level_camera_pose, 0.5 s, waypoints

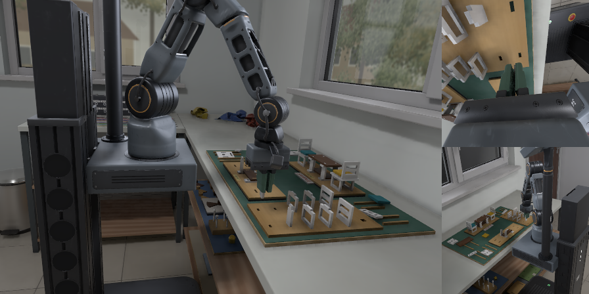R 127 288 729, 0 100 -1, -98 0 -22, 5. Base. Camera 372, 2 26 97, 100 -6 0
R532572432500600499402500478005 B500500500

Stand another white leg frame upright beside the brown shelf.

R528572463500600500402500478000
